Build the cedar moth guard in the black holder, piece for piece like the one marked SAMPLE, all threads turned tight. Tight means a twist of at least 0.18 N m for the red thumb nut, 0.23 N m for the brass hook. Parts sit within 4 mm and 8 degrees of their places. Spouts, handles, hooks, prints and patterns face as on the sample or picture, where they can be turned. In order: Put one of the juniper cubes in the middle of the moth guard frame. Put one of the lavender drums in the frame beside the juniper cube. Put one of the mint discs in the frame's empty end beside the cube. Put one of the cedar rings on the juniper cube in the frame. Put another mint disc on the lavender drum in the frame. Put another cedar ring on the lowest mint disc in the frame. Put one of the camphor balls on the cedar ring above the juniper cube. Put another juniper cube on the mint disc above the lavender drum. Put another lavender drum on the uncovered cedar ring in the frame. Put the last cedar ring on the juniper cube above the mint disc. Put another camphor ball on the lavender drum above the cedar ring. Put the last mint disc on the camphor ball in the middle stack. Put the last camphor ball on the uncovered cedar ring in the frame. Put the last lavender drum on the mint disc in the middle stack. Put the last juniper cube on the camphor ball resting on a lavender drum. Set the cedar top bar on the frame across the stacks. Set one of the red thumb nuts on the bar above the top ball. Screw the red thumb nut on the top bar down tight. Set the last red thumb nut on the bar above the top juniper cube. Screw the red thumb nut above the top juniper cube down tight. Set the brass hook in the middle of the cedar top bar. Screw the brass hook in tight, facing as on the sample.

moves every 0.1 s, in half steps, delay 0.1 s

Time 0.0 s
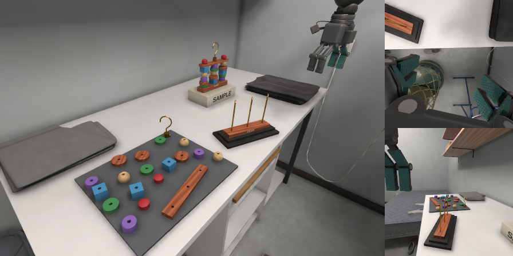C531 R618553434500600501586500551112e706417409

hold
B500500504
B500500515
B500500530
R495500498 B500500544
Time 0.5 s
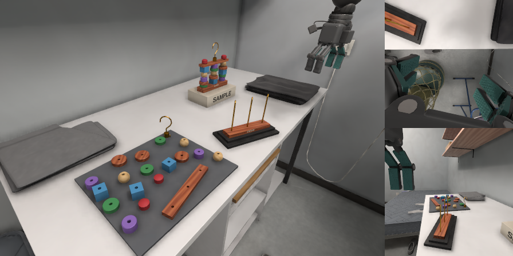C531 R612553432499600501584500555112e701417411

B500500555
B500500564
B500500571
R497500499 B500500574
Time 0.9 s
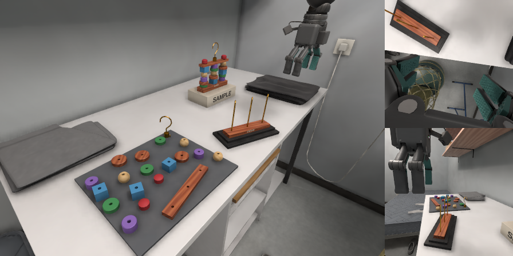C531 R585553422499600501572500569112e676417418

B500500573
B500500569
B500500562
B500500554
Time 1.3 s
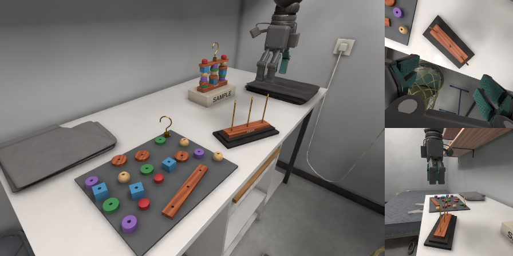C531 R557553405499600501556500583112e647417420

B500500541
R502498500 B500500527
R504498502 B500500512
hold
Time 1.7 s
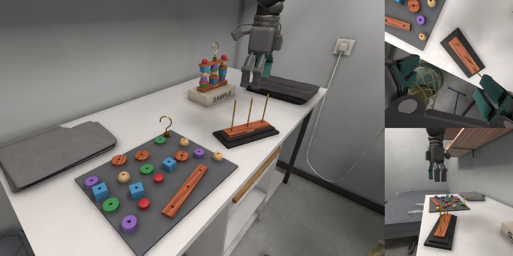C531 R547553397500600501549500587112e635417419

R502500502
hold
R500500498
hold
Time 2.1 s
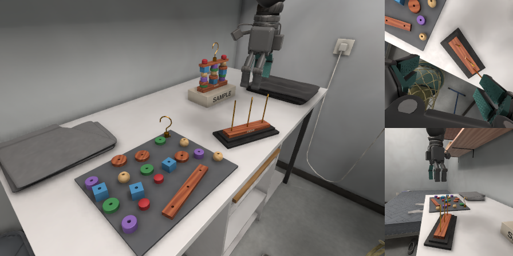C531 R547553397499600501549500587112e636417419

hold
hold
hold
E493499
E472497
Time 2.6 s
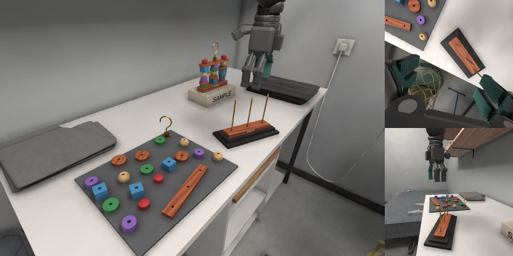C531 R547553397499600501549500587112e636417419

E439493
E407490
E387487
E383487
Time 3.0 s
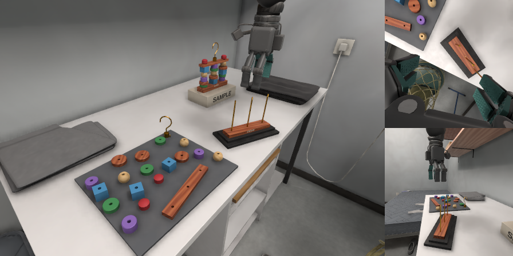C531 R547553397499600501549500587112e636417419

E398488
E429492
hold
hold
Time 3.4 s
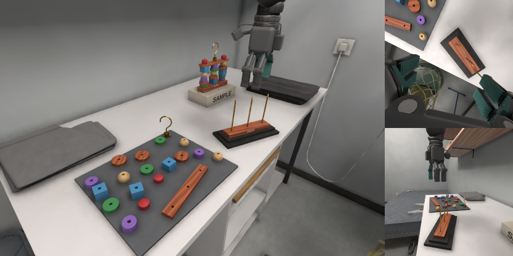C531 R547553397499600501549500587112e636417419

hold
hold
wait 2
R497500497500500500460
R487502490499502498460
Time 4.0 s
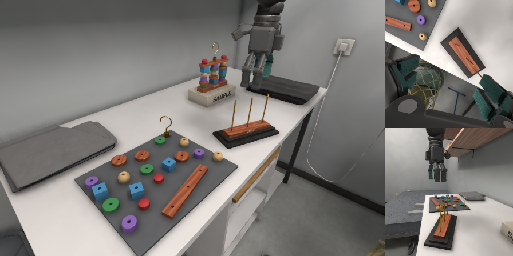C531 R547553397499600501549500587112e636417419

R469506482499502498460
R445512470499506498460
R425516459500508500471e416510472
R412520449500510500500e403514464
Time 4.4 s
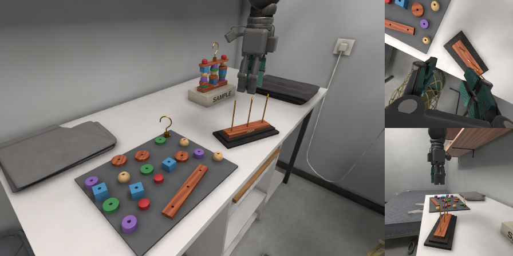C531 R539555392500600500552500586055e623418415

R407520448500514500500e401516459
R405520448501516502500e403520454
R403520446500516503500
R405520448498514501500
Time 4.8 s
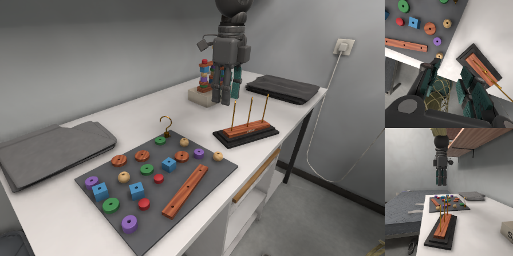C531 R519559381501600500560499580044e602422406

R405520448500514500500
R405520448501516502500e417532450
R405520448500516503500
R406520449500516503500
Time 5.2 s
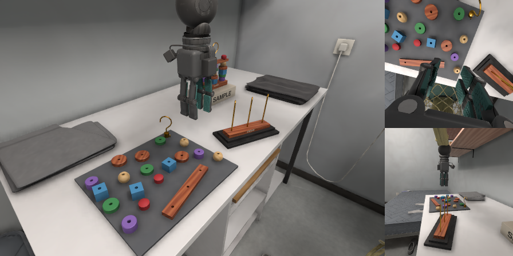C531 R501563371501600500567499574044e587427397

R405520448500516503500
R405520448501514502500e428546451
R405520448500514500500
R404522450498516501500
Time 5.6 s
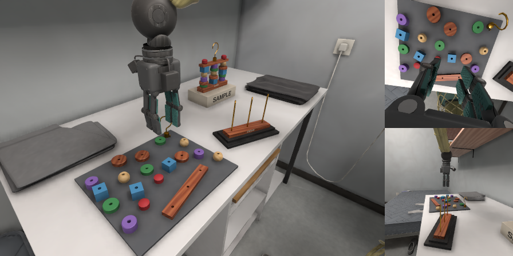C531 R478568358501600500576499565044e567439384

R404522450500514503500
R405520448501512502500e439562444
R406522449501510502500e443568449
R413530454500508503500e444574453
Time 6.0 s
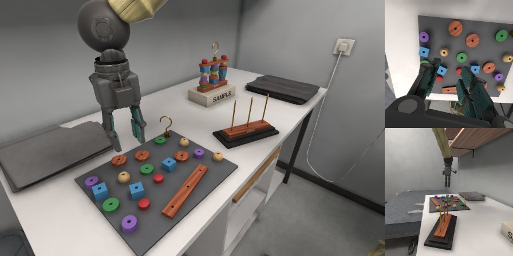C531 R457572347501600500582499557044e553453372

R424538460
R448538473500502503500
R473534487
R492518499
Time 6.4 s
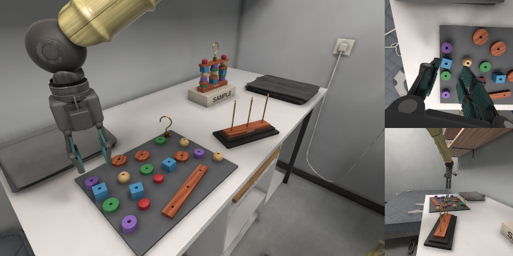C531 R443580339501600500584499555044e545466365

hold
hold
hold
R502512499
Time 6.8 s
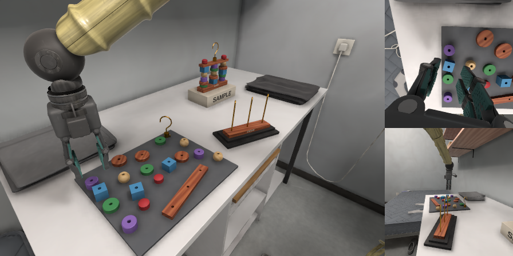C531 R443582339500600500584500555044e545467365

R503528497
R506548495502498499500
R508558493
R506560492501498502500e487532500
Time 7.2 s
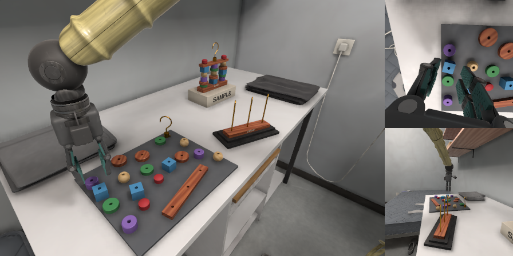C531 R443587339500600500584500555044e544469364

R505550496e491528505
R502540499e493524501
R500530500
R500516500
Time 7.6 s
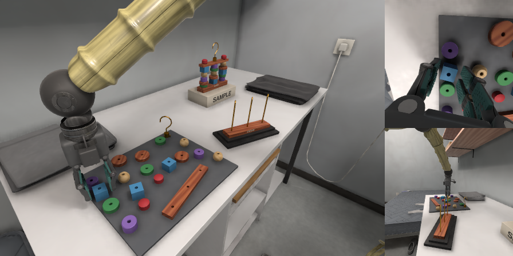C531 R444600338500600500583500556044e541477364

hold
hold
R500500500500500500472
hold
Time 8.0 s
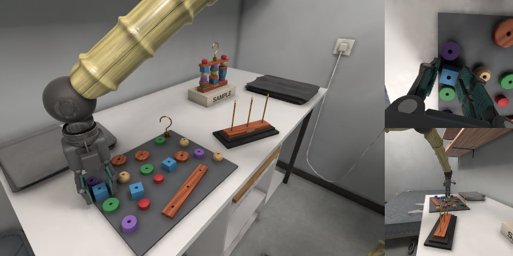C531 R444601338500600500583500556044e541477364

hold
hold
hold
hold
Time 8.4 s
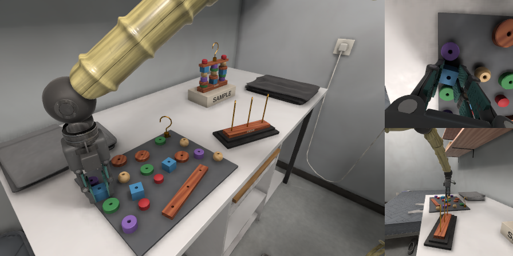C531 R444601338500600500583500556029e541477364

R502484499
R504464502
R520442514
R539434527
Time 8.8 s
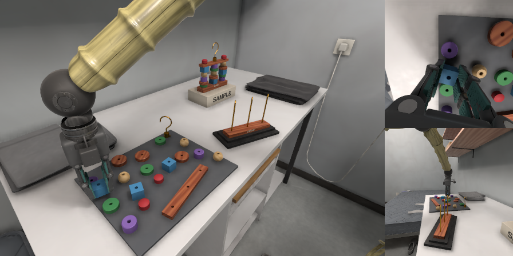C531 R445596338500600501583500556029e542474364

R559438541499496498500
R574448552499492498500e551424556
R584456557499484498500e557428567
R585462559499474498500e560438570
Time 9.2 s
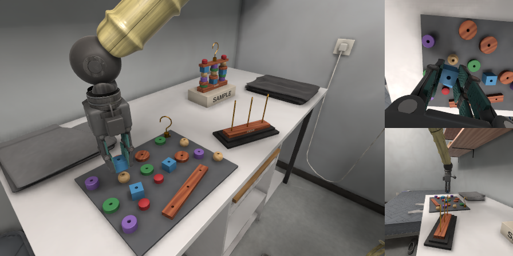C531 R461583349499600500579501561029e554454376

R586464560500466497500e561446571
R586466560500464497500e565450573
R586464560499462498500e570452572
R586464560499462498500e573458572
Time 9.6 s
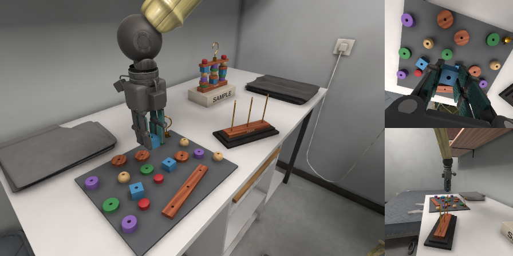C531 R479575362499600500561501579029e569442391

R585464559502464499500e574464571
R585466559502464499500
R585466559499462498500
R586464560499462498500
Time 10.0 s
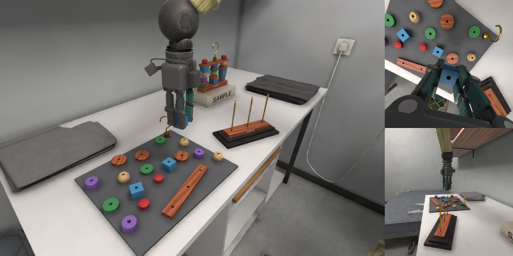C531 R497568375499600500537500593029e586435406

R585464562500462497500e591480569
R583466560502462499500e594486569
R583466560502462499500e599490565
R586466560500462497500e602494563
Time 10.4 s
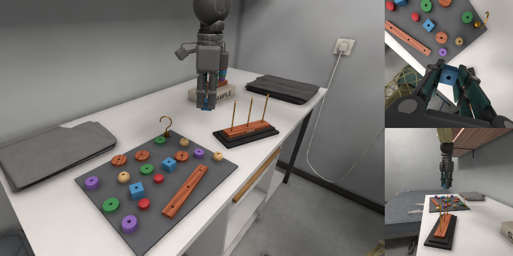C531 R515560388499600500510500600029e607431420

R586466560500464497500e606500562
R585464562500464500500e612502559
R583464560500462500500e614508555
R583466560500462497500e613514551
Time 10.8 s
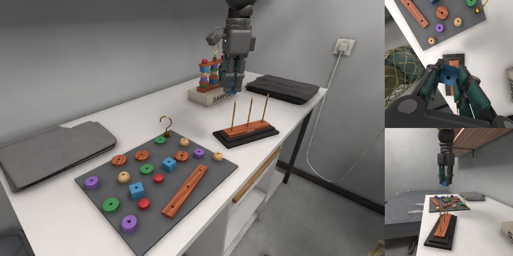C531 R531553399499600500486500599029e625431430

R581468557500464497500e611520547
R574470552502466499500e605522539
R555478540502474499500
R536486527502484499500
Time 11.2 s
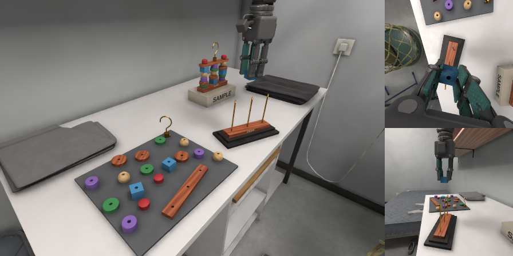C531 R548547411499600500461500592029e649435440

R516494513500492497500
hold
R500500500
hold
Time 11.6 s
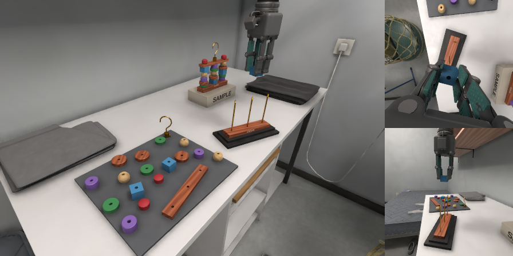C531 R551546413500600500456500590029e656436442

R500502500
R501514502
R501532502
R503554503e481518511
R502566506e476524515
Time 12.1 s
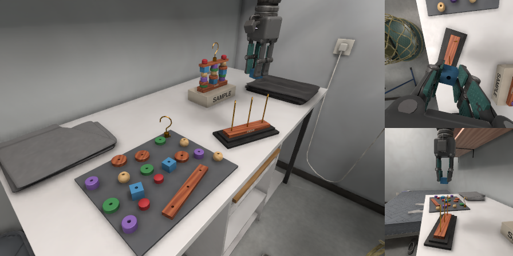C531 R552549413500600500457500590029e654437443

R502564506500498500500e476522512
R503552503e478516508
R503538500501500502500e484512506
R502528499
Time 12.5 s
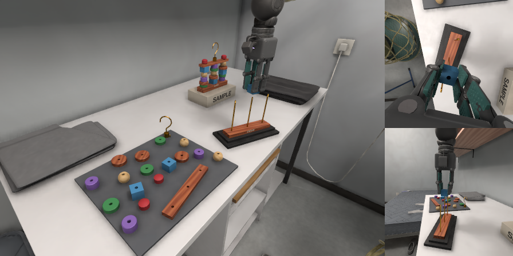C531 R552562415501600500456500590029e649442445

R500534500
R500546500
R499560498e467522510
R499570498e462528511
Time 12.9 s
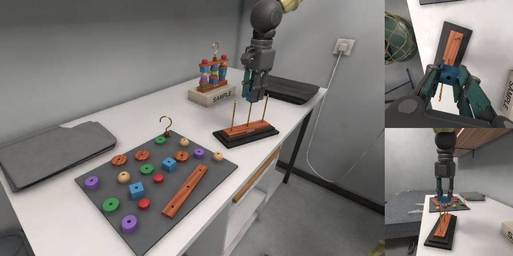C531 R552572415500600500456500590029e643445447

R502574499e458528510
R502572499e458528507
R500558500e466522506
R500542500e474518504
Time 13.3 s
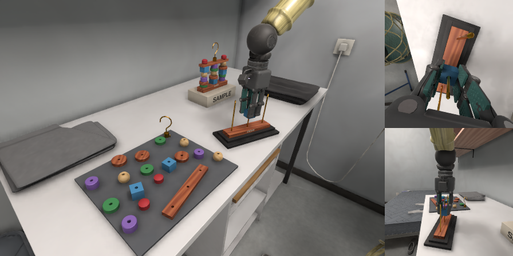C531 R552588415500600500456500590029e634451449

R502520499e489510502
R502506499
hold
hold
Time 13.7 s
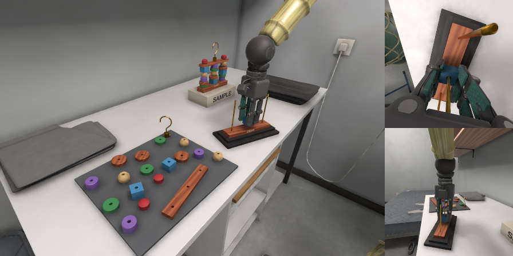C531 R552592415500600500456500590029e633452449

hold
R499500498500500500512
hold
hold
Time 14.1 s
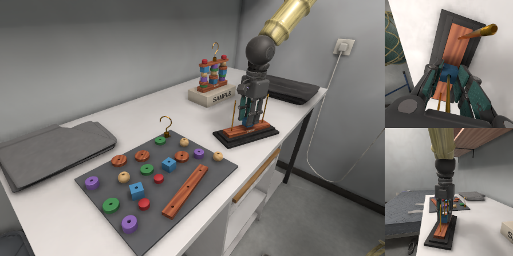C531 R552592415500600500456500590040e633452449

hold
hold
hold
R500498500500500500481
hold
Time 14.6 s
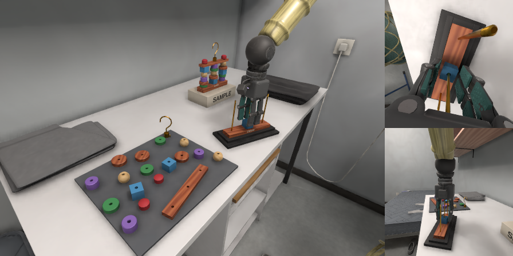C531 R552592415500600500456500590041e633452449

hold
hold
hold
hold
R500500497500500500490
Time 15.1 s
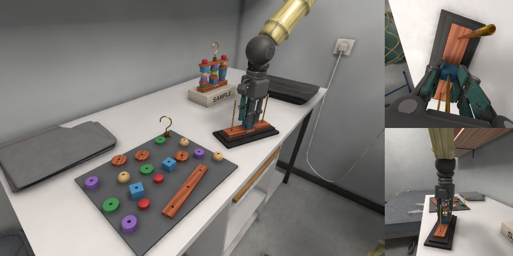C531 R552592415500600500456500590029e633452449

hold
R500500500
hold
hold
hold
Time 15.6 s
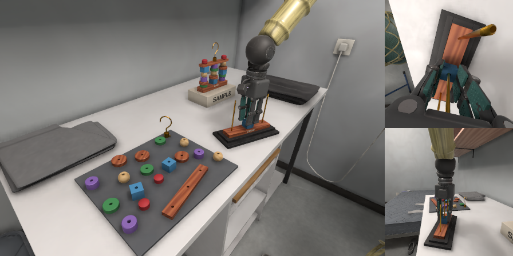C531 R552592415500600500456500590029e633452449

hold
R499500498500500500512
hold
hold
hold
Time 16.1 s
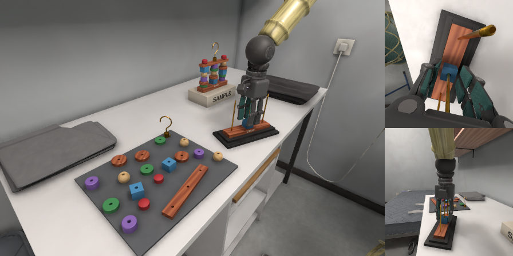C531 R552592415500600500456500590041e633452449

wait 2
R500484500
R500462500
R502434499e539474493
R500414497e549468492
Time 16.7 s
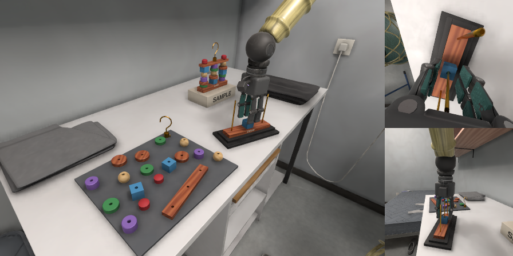C531 R552588415500600500456500590041e635450448

R496400495e551464488
R489398491e541464483
R464422470e495468476
R437450449502502499505e446472468
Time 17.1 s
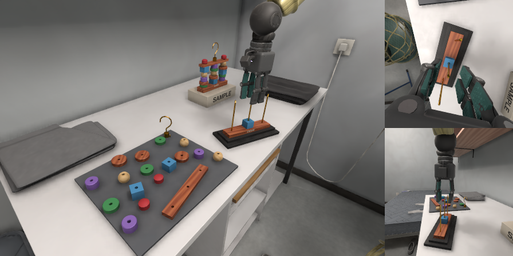C531 R551566413499600500456500590041e644441445

R420486437
R416510433499504498500
R418526433500506500500e388500462
R421534433500508500500e389508461
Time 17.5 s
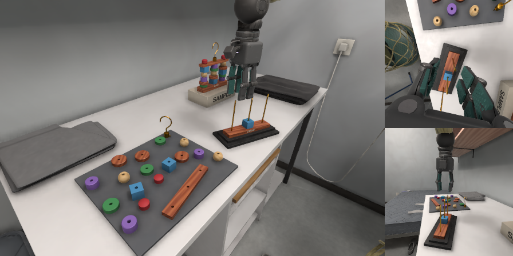C531 R534563400501600500458500591046e622438436

R421542433498510501500e393514458
R421548436498508501500e397522457
R429560442500506503500e401530459
R437570449500506503500e405538460
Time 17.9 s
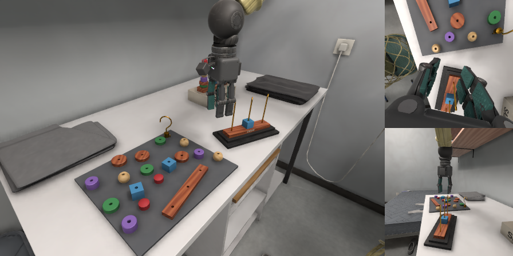C531 R517573386501600500464500593046e599443426

R452580460e416542467
R464582470e429546476
R481568484e451538486
R493548495e471528494
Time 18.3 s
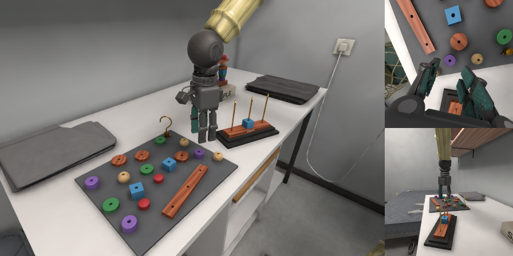C531 R507589378501600500465500594046e584452421

R500524500
hold
hold
R499514498
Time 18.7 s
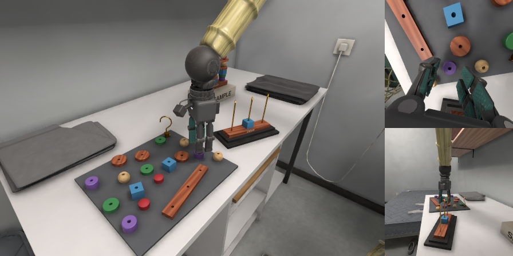C531 R507594378500600500466500594046e583453421

R497528500
R496536501
R498532501
R500518500
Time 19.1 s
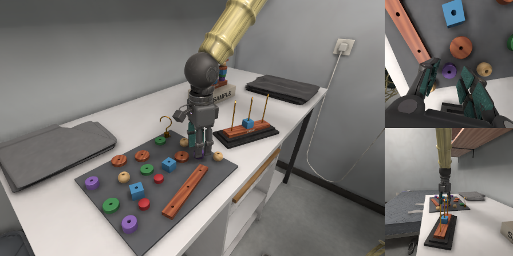C531 R506600378500600500465500594046e579457420

hold
hold
R500500500500500500472
hold
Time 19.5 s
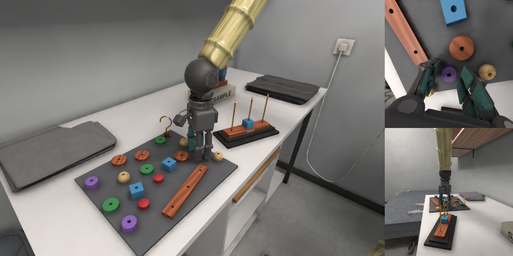C531 R506601378500600500465500594046e579457419

hold
hold
hold
hold
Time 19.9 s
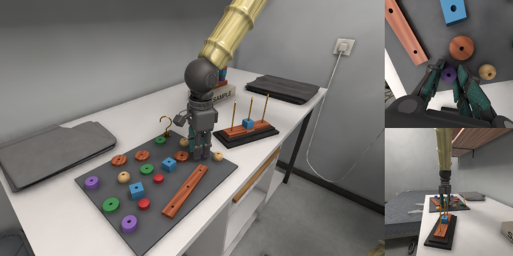C531 R506601378500600500465500594028e579457420

R500484500
R503464500e519482507
R513438502e537466513
R528424508e553454515
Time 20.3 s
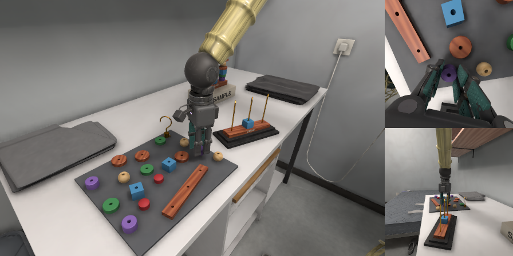C531 R507594378500600500466500594028e583453421

R553424512e569446519
R574432518e582448524
R588448522e587454531
R594460527500498497500e590462534
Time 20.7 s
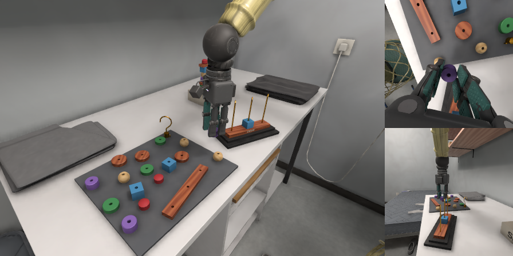C531 R522580382499600500466499594028e600442426

R594464535500496497500
R592464542499494498500
R588464551499494498500e612484541
R585466559502494499500e615492541
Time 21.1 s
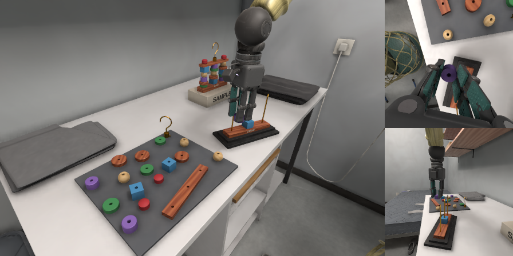C531 R539573389499600500463500593028e616437431

R576466567502494499500e616498540
R571464571500494497500e619504537
R567464577500494497500e619512534
R562468581502494499500e614518528
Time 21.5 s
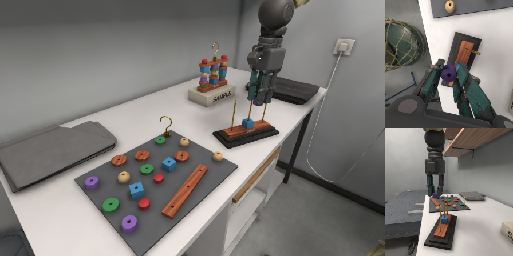C531 R557564406499600499458500591028e649437442

R555476579e605522523
R548484574502498499500e591526520
R533500553e554522514
R519514531e521514509
